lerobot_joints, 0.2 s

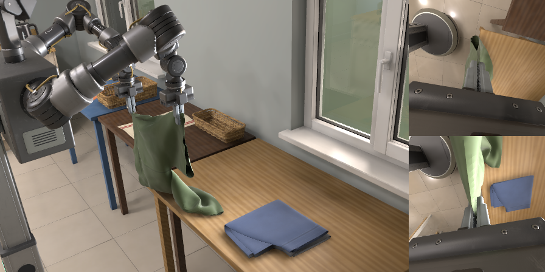R joints 122 23 -125 110 -61 21 -97, 497 -196 1214, 0 0 -100, 100 0 0, 3. L joints 114 25 -126 112 -59 11 84, 484 205 1141, 0 0 -100, 100 -1 0, 3. Torso joints 925. Base. Camera -188 -1485 1836, 47 77 -43, 83 -55 -8
{"right_j1.pos": 122.4, "right_j2.pos": 23.0, "right_j3.pos": -124.5, "right_j4.pos": 109.9, "right_j5.pos": -60.9, "right_j6.pos": 21.1, "right_j7.pos": -96.8, "right_grip.pos": 3, "left_j1.pos": 113.6, "left_j2.pos": 24.5, "left_j3.pos": -125.8, "left_j4.pos": 112.4, "left_j5.pos": -58.9, "left_j6.pos": 10.7, "left_j7.pos": 83.6, "left_grip.pos": 3, "t1.pos": 924.6, "forward.pos": 0.0, "left.pos": 0.0, "turn_left.pos": 0.0}

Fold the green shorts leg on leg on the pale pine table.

{"right_j1.pos": 122.5, "right_j2.pos": 23.1, "right_j3.pos": -124.5, "right_j4.pos": 110.0, "right_j5.pos": -60.9, "right_j6.pos": 21.2, "right_j7.pos": -96.7, "right_grip.pos": 4, "left_j1.pos": 113.7, "left_j2.pos": 24.5, "left_j3.pos": -125.8, "left_j4.pos": 112.5, "left_j5.pos": -58.9, "left_j6.pos": 10.8, "left_j7.pos": 83.7, "left_grip.pos": 0, "t1.pos": 924.6, "forward.pos": 0.7, "left.pos": 0.0, "turn_left.pos": 0.0}
